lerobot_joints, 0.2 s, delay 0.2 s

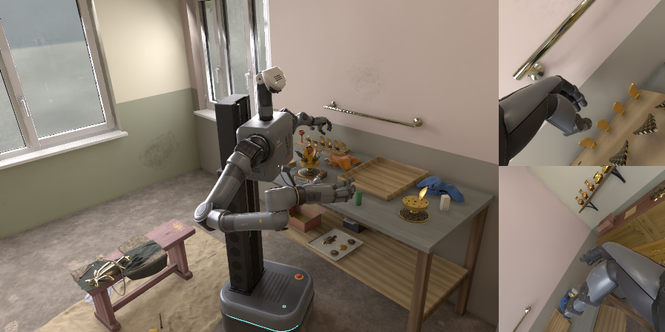R joints -22 50 36 111 -50 55 -154, 439 -343 366, 20 98 -6, 98 -20 -2, 96, tips 17 -10 123, 28 100 125, 6 105 125, -18 104 121. L joints -41 22 74 90 -103 38 139, 113 796 128, 23 46 -86, -59 -64 -50, 24, tips 17 -26 124, 25 -67 124, 6 -67 124, -13 -40 67. Torso joints 575. Base. Camera 692 -1453 933, -42 81 -41, 90 43 -7
{"right_j1.pos": -22.0, "right_j2.pos": 50.5, "right_j3.pos": 35.8, "right_j4.pos": 111.4, "right_j5.pos": -50.2, "right_j6.pos": 55.5, "right_j7.pos": -154.4, "right_grip.pos": 100, "right_thumb_x.pos": 16.7, "right_thumb_y.pos": -10.4, "right_thumb_z.pos": 122.6, "right_index_x.pos": 28.4, "right_index_y.pos": 99.7, "right_index_z.pos": 125.5, "right_middle_x.pos": 5.6, "right_middle_y.pos": 104.7, "right_middle_z.pos": 124.9, "right_ring_x.pos": -17.7, "right_ring_y.pos": 104.3, "right_ring_z.pos": 121.1, "left_j1.pos": -41.2, "left_j2.pos": 22.1, "left_j3.pos": 73.7, "left_j4.pos": 90.0, "left_j5.pos": -103.5, "left_j6.pos": 37.7, "left_j7.pos": 138.9, "left_grip.pos": 25, "left_thumb_x.pos": 16.7, "left_thumb_y.pos": -26.4, "left_thumb_z.pos": 123.9, "left_index_x.pos": 25.4, "left_index_y.pos": -67.2, "left_index_z.pos": 124.3, "left_middle_x.pos": 5.6, "left_middle_y.pos": -66.5, "left_middle_z.pos": 124.2, "left_ring_x.pos": -13.1, "left_ring_y.pos": -40.5, "left_ring_z.pos": 66.8, "t1.pos": 575.3, "forward.pos": 0.0, "left.pos": 0.0, "turn_left.pos": 0.0}

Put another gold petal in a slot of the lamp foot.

{"right_j1.pos": -21.9, "right_j2.pos": 50.5, "right_j3.pos": 35.8, "right_j4.pos": 111.4, "right_j5.pos": -50.2, "right_j6.pos": 55.4, "right_j7.pos": -154.3, "right_grip.pos": 100, "right_thumb_x.pos": 16.9, "right_thumb_y.pos": -11.1, "right_thumb_z.pos": 122.1, "right_index_x.pos": 28.7, "right_index_y.pos": 104.1, "right_index_z.pos": 123.8, "right_middle_x.pos": 5.6, "right_middle_y.pos": 104.6, "right_middle_z.pos": 124.9, "right_ring_x.pos": -18.0, "right_ring_y.pos": 104.8, "right_ring_z.pos": 121.1, "left_j1.pos": -39.2, "left_j2.pos": 17.5, "left_j3.pos": 76.8, "left_j4.pos": 87.4, "left_j5.pos": -101.5, "left_j6.pos": 32.3, "left_j7.pos": 138.3, "left_grip.pos": 24, "left_thumb_x.pos": 16.8, "left_thumb_y.pos": -26.5, "left_thumb_z.pos": 124.0, "left_index_x.pos": 25.2, "left_index_y.pos": -66.5, "left_index_z.pos": 125.0, "left_middle_x.pos": 5.6, "left_middle_y.pos": -66.1, "left_middle_z.pos": 124.0, "left_ring_x.pos": -13.3, "left_ring_y.pos": -40.4, "left_ring_z.pos": 66.2, "t1.pos": 575.3, "forward.pos": 0.0, "left.pos": 0.0, "turn_left.pos": 0.0}
